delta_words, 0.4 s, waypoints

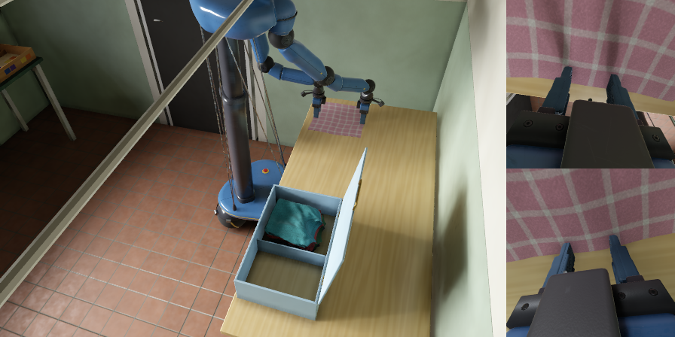R 550 1446 1839, 0 100 0, 32 0 95, 52. L 292 1449 1925, 0 100 0, -32 0 -95, 52. Base. Camera 1469, -5 70 71, 100 7 0

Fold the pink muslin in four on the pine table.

R down 11 tipaway 0 L down 8 tipaway 0 close 1 B500500500
